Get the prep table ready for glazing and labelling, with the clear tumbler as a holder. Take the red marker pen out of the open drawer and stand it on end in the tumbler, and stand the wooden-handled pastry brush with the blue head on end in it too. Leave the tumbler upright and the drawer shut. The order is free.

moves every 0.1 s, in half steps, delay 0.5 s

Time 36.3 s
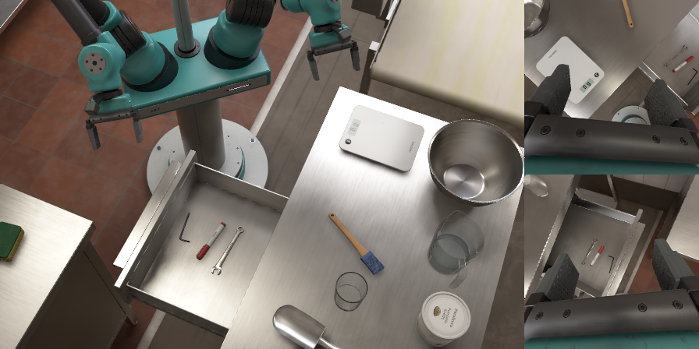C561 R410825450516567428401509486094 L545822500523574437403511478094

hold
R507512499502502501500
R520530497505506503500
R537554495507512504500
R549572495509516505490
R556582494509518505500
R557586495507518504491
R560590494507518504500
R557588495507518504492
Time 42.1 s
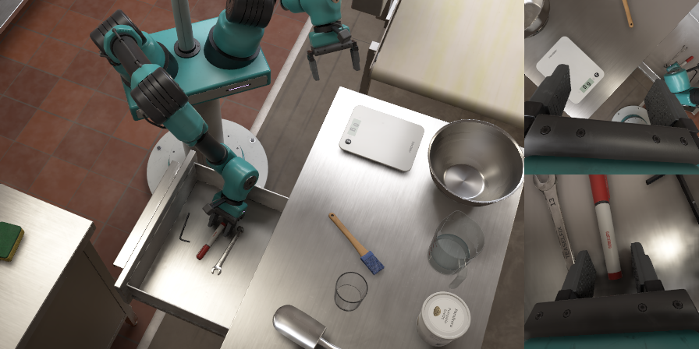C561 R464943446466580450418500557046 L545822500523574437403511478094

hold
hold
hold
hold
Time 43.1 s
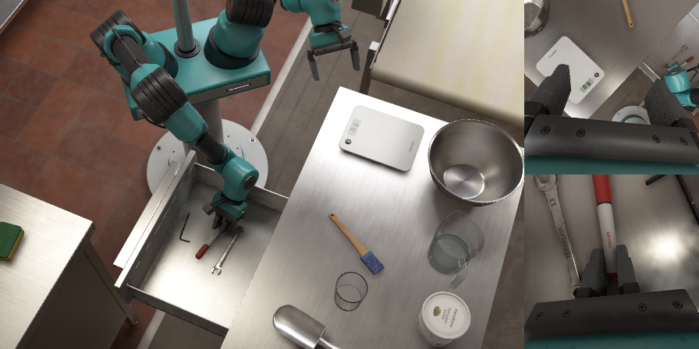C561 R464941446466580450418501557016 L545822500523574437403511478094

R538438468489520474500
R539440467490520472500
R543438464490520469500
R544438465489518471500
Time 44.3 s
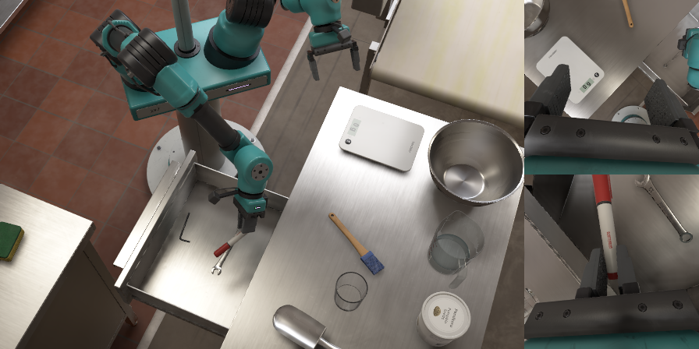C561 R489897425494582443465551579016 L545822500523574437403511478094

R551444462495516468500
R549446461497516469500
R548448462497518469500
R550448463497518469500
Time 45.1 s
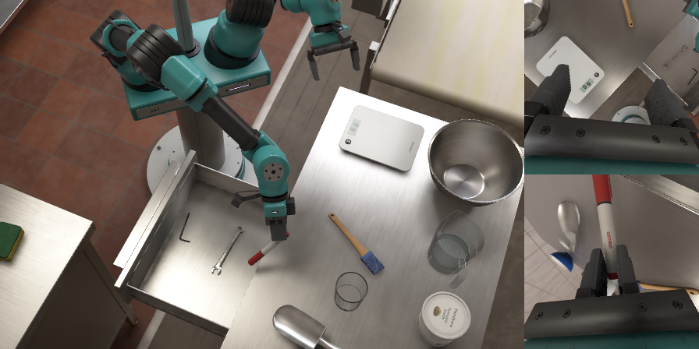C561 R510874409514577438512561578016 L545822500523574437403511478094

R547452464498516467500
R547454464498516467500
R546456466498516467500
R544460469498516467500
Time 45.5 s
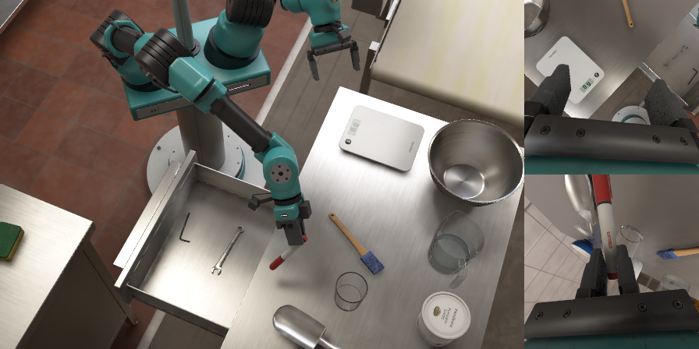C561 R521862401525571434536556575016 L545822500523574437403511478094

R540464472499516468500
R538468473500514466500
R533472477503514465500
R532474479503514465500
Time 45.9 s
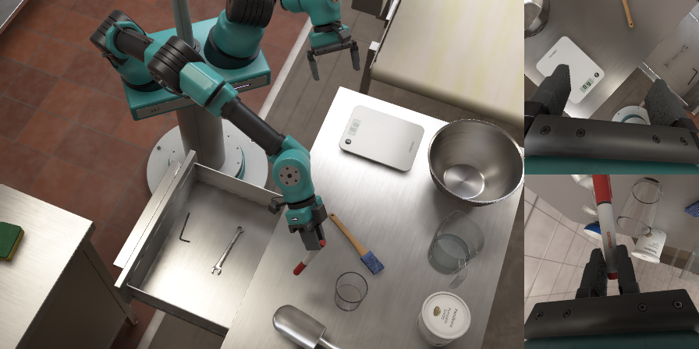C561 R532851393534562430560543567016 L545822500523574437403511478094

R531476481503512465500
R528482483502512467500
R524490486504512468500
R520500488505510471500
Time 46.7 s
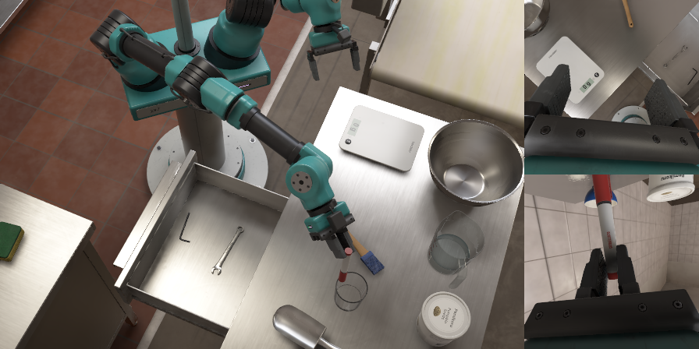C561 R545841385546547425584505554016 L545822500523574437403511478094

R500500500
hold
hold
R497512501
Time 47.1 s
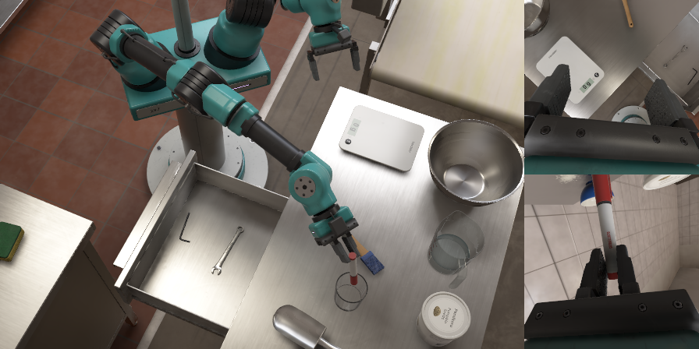C561 R547844383549542424585495552016 L545822500523574437403511478094

R495526502
R493536501
R495540502
R497544501
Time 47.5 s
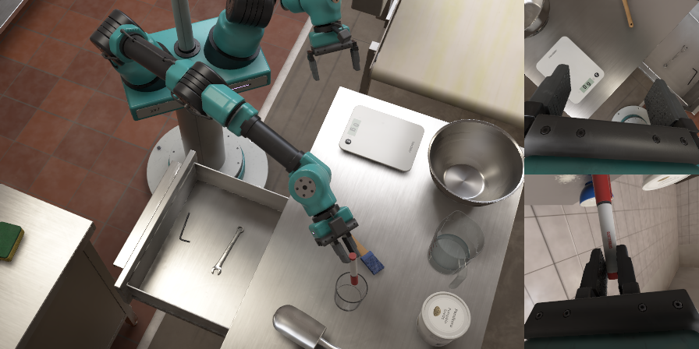C561 R547844383549542424585495552016 L545822500523574437403511478094

R500546500
R498548499
R500548500
R500546500
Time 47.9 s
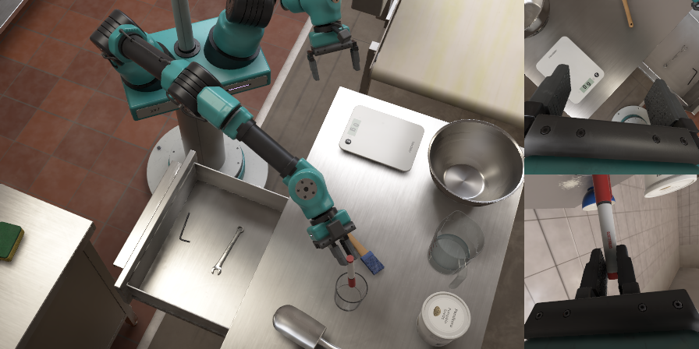C561 R546851384549543424585495552016 L545822500523574437403511478094

R498544499
R498536499
R502526501
R500514500
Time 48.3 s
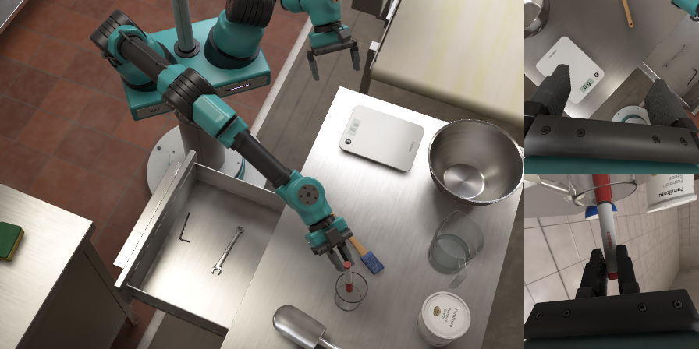C561 R546862384549543424585495552016 L545822500523574437403511478094

R498506499500500500526
hold
R500500500
hold
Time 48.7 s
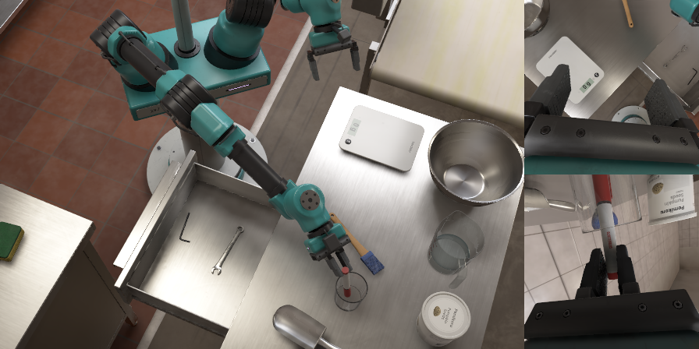C561 R546869384549543424585495552016 L545822500523574437403511478094

hold
hold
hold
hold
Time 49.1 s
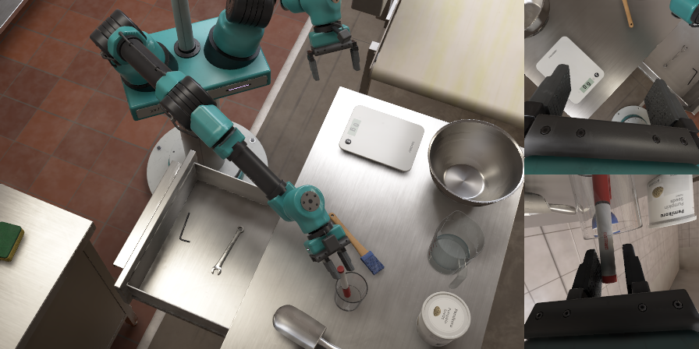C561 R546870384549543424585495552038 L545822500523574437403511478094

R490488515503502499500 L501512482500498500500
R477474529508502498500 L502526460500494500495
R461466538516504493500 L502540437500490500500
R452470546525506488500 L505550421499488502488
R448480545530508487500 L503554415499488502500
R448486540535510485500 L502558412497486501491
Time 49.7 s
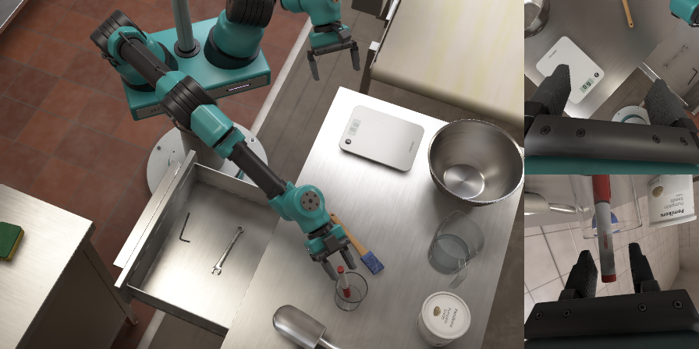C561 R545869385549543424585494552042 L545823499523574437403511477094

R449494536535512485500 L504558413497486501500
R453498536534510484500 L505558416496488503490
R449502536532512483500 L506564414495488502500
R446504536532512483500 L505564416494488499490
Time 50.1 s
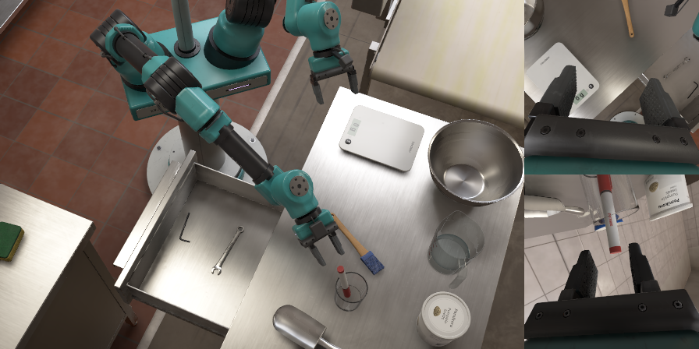C561 R536862394549551430586480546042 L546833483528574439405510470080

R442506534532514483500 L504564418494488499500
R439508537532514483500 L505566421493488501495
R429510538532516483500 L504570422492488502500
R420512538531518485495 L505572425490488501500
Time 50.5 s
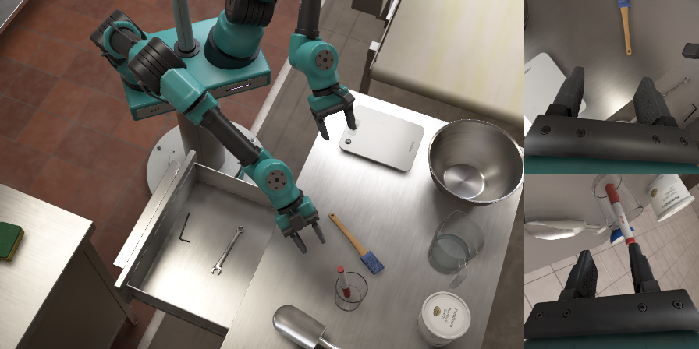C561 R525862401551562440586460531042 L547846464533573440409508460062

R408518539529520489500 L505576429491488500500
R403522540528520490496 L506576435490488501500
R401526539528522490500 L507576445490488501500
R401528539527522492496 L508574456493490501500
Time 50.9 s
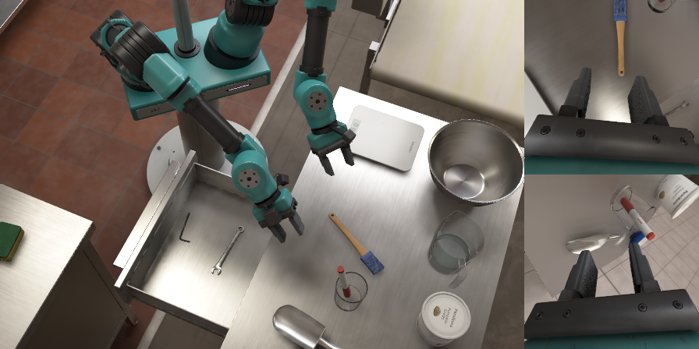C561 R511863409554568450582443511042 L549861447538570440413506452048

R398532540524522493500 L506564469496494500500
R402534542523522495496 L506546485
R402536542523524495500 L504524493
R403538543523524495496
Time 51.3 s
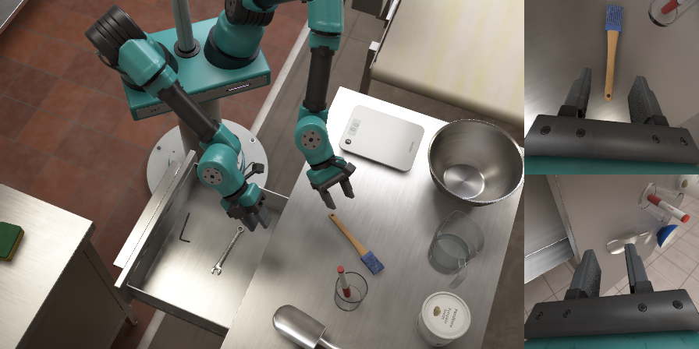C561 R491867417553573457576437486033 L550878432543566439418501443048

R404538541523526495500
R406538542523526495497
R405540539523528496500
R404540538524528497496
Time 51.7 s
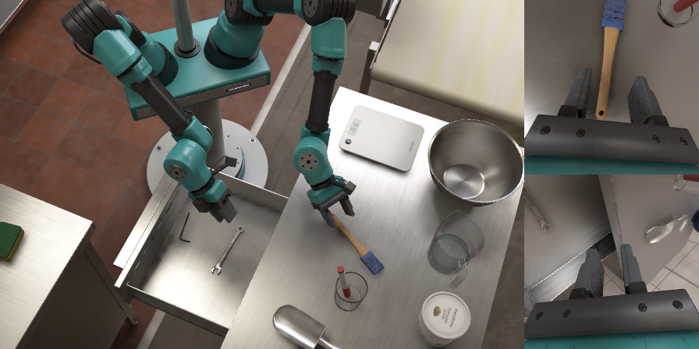C561 R469874426550578462568437462025 L551889428545565439419500441048

R407538536524528497500
R413536534525528496496
R418538533528528495500
R424538534528526495500
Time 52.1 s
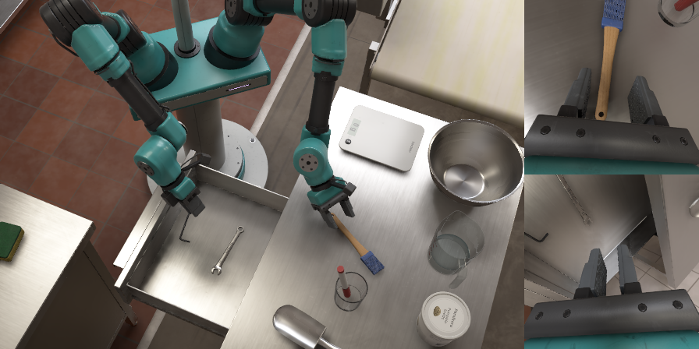C561 R445884435545583467553445436014 L551888428545565438419500441048

R433538534527526492500
R440538535526526489496
R447538535526524487500
R452538533525524484495
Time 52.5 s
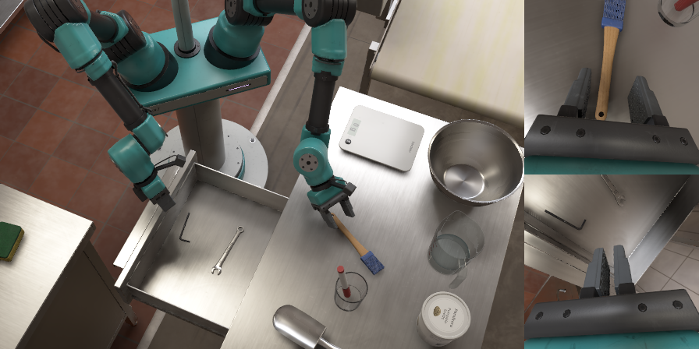C561 R428891442542586472538456419010 L551888428545565438419500441048

R457536529524524481500
R461534526522524480500
R463532521518526480500
R466532516516528479500
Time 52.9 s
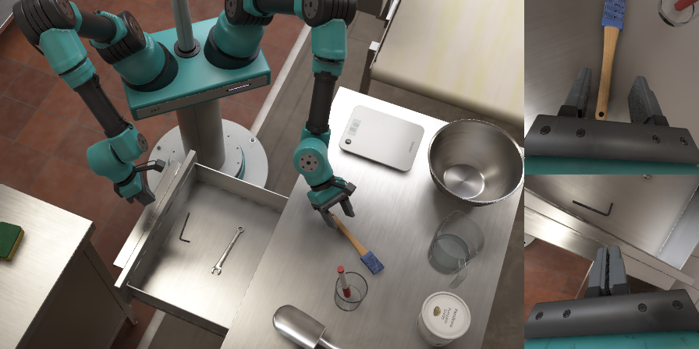C561 R415899450545587481518471406002 L551888428545565438419500441048

R469530510514528478500
R473530503512530479500
R475532495509530480500
R481532489505530482500
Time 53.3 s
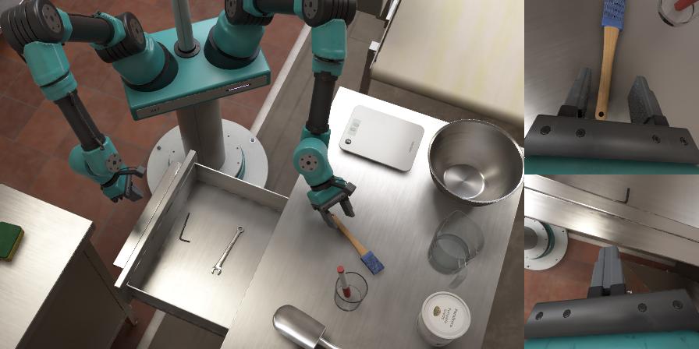C561 R406907455554583485496485401000 L551888428545565438419500441048

R493530484503524486500
R507526483500516491500
R508516489
R504506497
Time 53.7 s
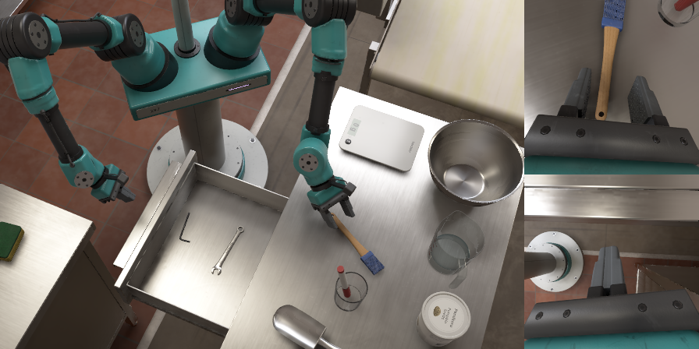C561 R400914456563575480473496404000 L551888428545565438419500441048

hold
hold
R500500500
L502504501
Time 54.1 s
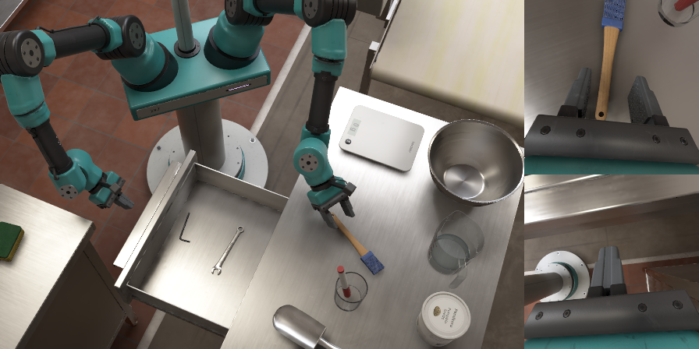C561 R400919453565571472461500408000 L551888428545565438419500441048

L503508499
L504512497497500501500
L504510497
L504510500500500500500
L504510500
L505510498
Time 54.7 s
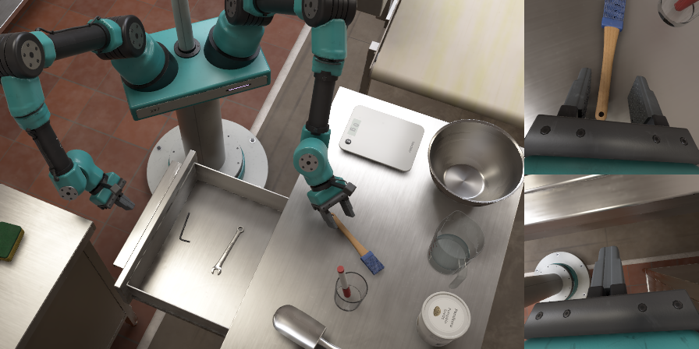C561 R400919453565571472461499408000 L552889428545565438419500441048

L504510497
L503510499
L503508499
L501508498
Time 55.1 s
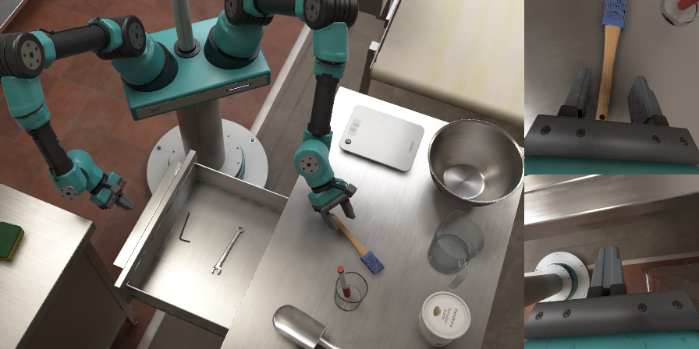C561 R400919453565571472461499408000 L552891428545564438419500441048

L501510498
L500510500
L500510500
L500510500
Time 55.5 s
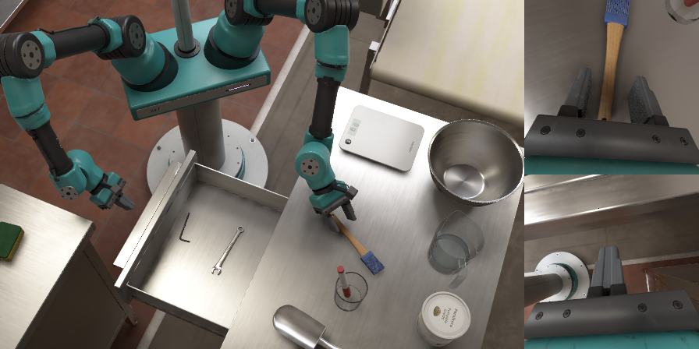C561 R400919453565571472461499408000 L553893427545564438419500441048

L500510500
L500508500
L500508500
L500500500
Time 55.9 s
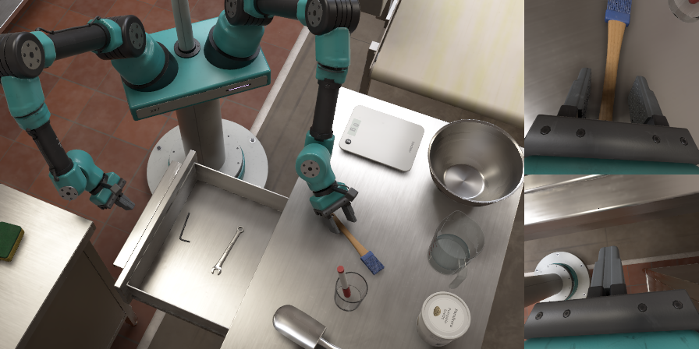C561 R400919453565571472461499408000 L553895427545564438419500441048

hold
hold
hold
hold
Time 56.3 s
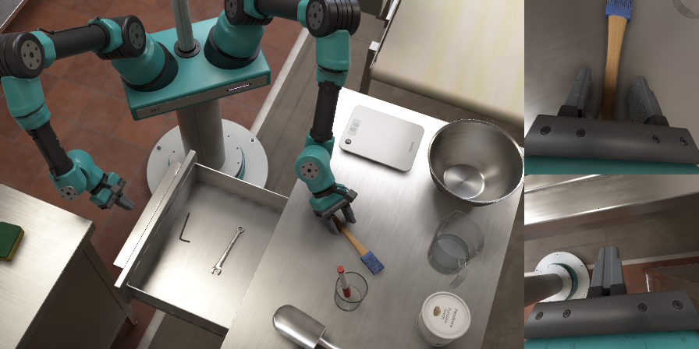C561 R400919453565571472461499408000 L553897427545564438419500441048

hold
L500500500500500500460
L500500500500500500460
L500500500500500500460
L500500500500500500465
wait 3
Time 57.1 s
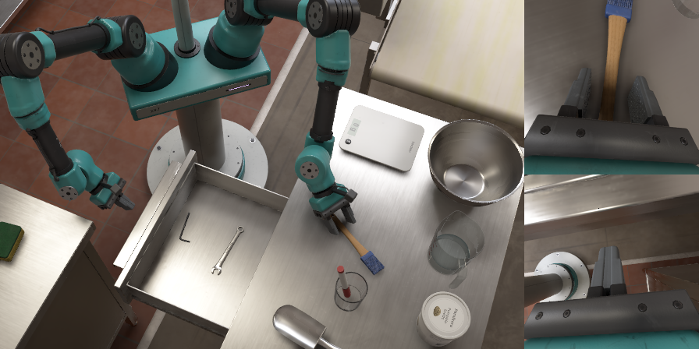C561 R400919453565571472461499408000 L553897427545564438419500441040

hold
hold
hold
L501480498498498504500
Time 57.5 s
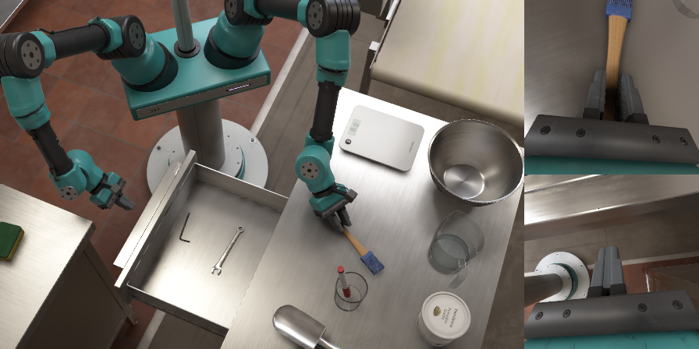C561 R400919453565571472461499408000 L553897427545564438419500441017

L503460495496494507500
L504448493493486512500
L501448489489482519500
L502452488487478523500
L503460486488478526500
L501464485487478525500
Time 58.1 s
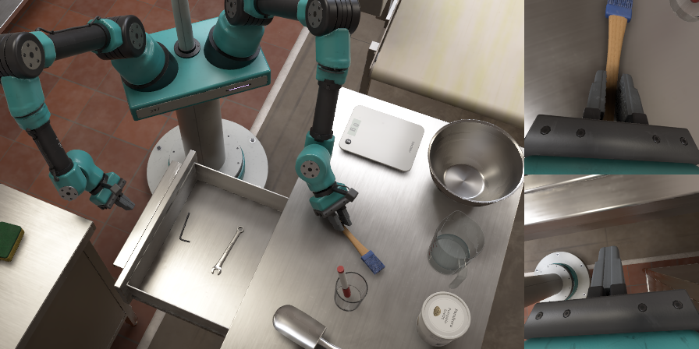C561 R400919453565571472461499408000 L554893427545564438420497440016

L503464486486476526500
L502466483486476526500
L501468482487478525500
L501468482486478526500
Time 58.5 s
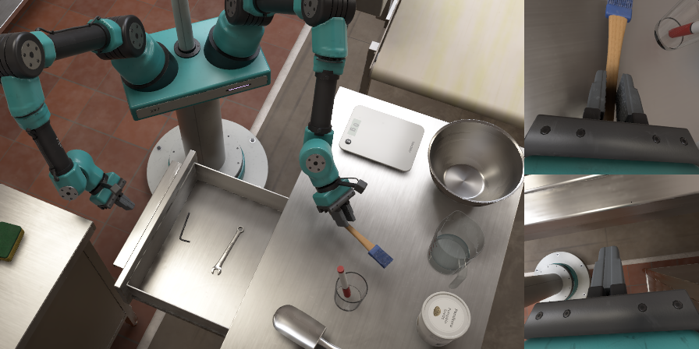C561 R400919453565571472461499408000 L554883424543567439432479429016

L502466483486478526500
L502466480486478526500
L502466480488478526500
L502464480486478526500
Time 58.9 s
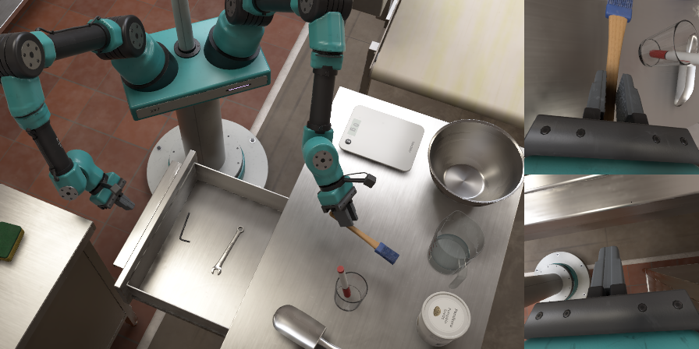C561 R400919453565571472461499408000 L555876421541568439451460422016

L502464480486480526500
L503466479486480526500
L503464479486478526500
L502466480487478525500
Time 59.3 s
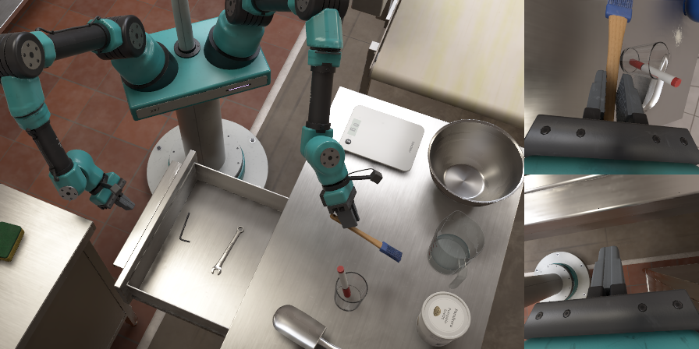C561 R400919453565571472461499408000 L555868417537570438474444421016

L502466480486478526500
L504470480486478526500
L504470480486478526500
L502472480487480527500
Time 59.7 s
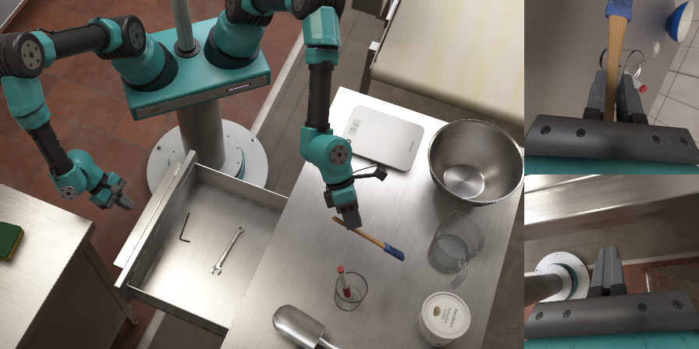C561 R400919453565571472461499408000 L556861412533569436499432426016

L503470481487478527500
L503472481488478526500
L502472480486478526500
L502472480486480526500
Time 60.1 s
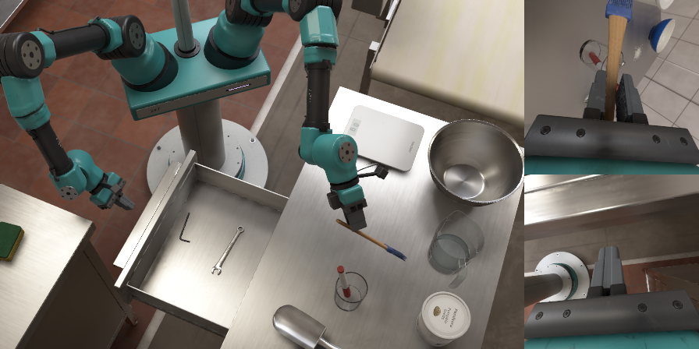C561 R400919453565571472461499408000 L556854408530569434525427436016

L502474483487480527500
L502474480488480530500
L502472480486480529500
L502472480487480527500
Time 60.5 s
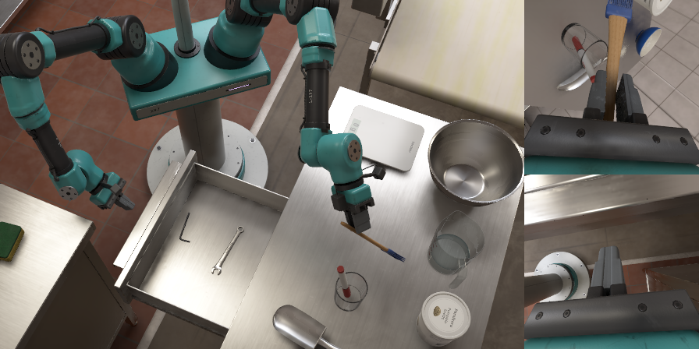C561 R400919453565571472461499408000 L557848404527567431549429450016

L502474480489480528500
L500476479488482530500
L503476481489482528500
L503478481488480530500
